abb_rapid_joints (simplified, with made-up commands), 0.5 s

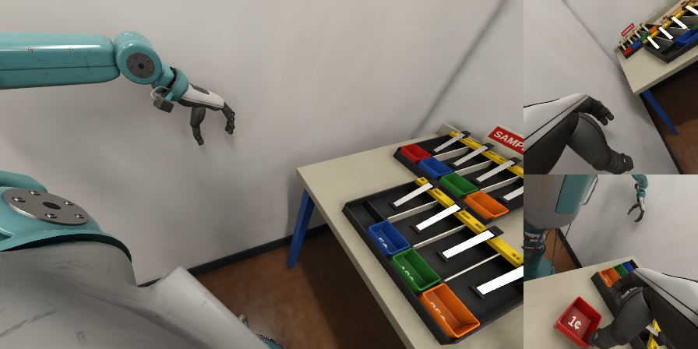R joints 81 88 -79 116 117 -61 -56, 379 -330 101, 0 0 -100, 25 97 0, 71, tips 15 4 124, 22 90 125, 4 90 125. L joints 34 106 -27 122 97 -46 9, 422 401 184, 1 0 -100, -95 30 -1, 69, tips 16 -5 124, 21 -88 125, 4 -89 126. Torso joints 292. Base. Camera 139 47 487, 56 40 -72, 58 -81 0
T_ROB_R: MoveAbsJ [80.8,87.6,-79.0,115.9,116.6,-61.2,-56.4], v10, fine, tool0;
T_ROB_R: g_MoveTo 71.1;
T_ROB_R: Set_thumb [14.8,3.8,124.4];
T_ROB_R: Set_index [21.6,90.1,125.2];
T_ROB_R: Set_middle [4.0,89.8,125.1];
T_ROB_L: MoveAbsJ [34.4,106.0,-26.6,122.1,96.7,-46.0,9.0], v10, fine, tool0;
T_ROB_L: g_MoveTo 68.9;
T_ROB_L: Set_thumb [15.6,-4.6,124.4];
T_ROB_L: Set_index [21.2,-88.1,125.4];
T_ROB_L: Set_middle [3.7,-89.0,125.5];
Set_torso [291.7];
Set_base [0.0,0.0,0.0];

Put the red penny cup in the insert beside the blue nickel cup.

T_ROB_R: MoveAbsJ [77.1,90.4,-81.4,116.8,117.3,-57.6,-62.1], v80, fine, tool0;
T_ROB_R: g_MoveTo 71.3;
T_ROB_R: Set_thumb [14.8,3.7,124.4];
T_ROB_R: Set_index [21.5,90.3,125.2];
T_ROB_R: Set_middle [4.0,90.1,125.1];
T_ROB_L: MoveAbsJ [34.4,106.0,-26.6,122.1,96.6,-46.1,9.1], v10, fine, tool0;
T_ROB_L: g_MoveTo 69.0;
T_ROB_L: Set_thumb [15.6,-4.7,124.4];
T_ROB_L: Set_index [21.1,-87.5,125.4];
T_ROB_L: Set_middle [3.6,-88.8,125.5];
Set_base [0.0,-0.1,0.0];
